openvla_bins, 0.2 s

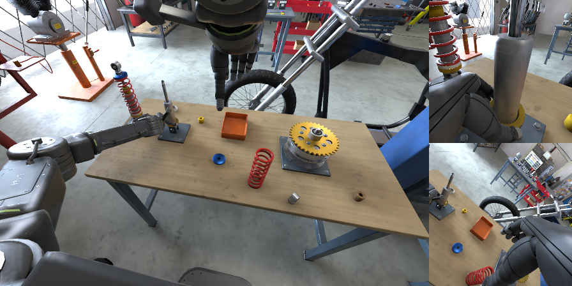R 19 -99 310, 0 66 75, 20 -74 65, 81, tips 13 -10 103, 18 89 104, 3 90 105, -11 90 102, -24 88 86. L -202 -101 808, 49 13 86, 68 55 -48, 36, tips 16 -7 105, 12 -72 108, 5 -38 53, -9 -36 47, -18 -35 43. Base. Camera 615, 0 -66 -75

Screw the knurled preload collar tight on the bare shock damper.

128 128 128 128 128 128 255 128 128 128 128 128 128 128 128 128 128 128 128 128 128 128 129 128 127 128 105 104 65 127 128 128 128 128 128 128 128 128 128 128 128 128 128 128 128 128 128
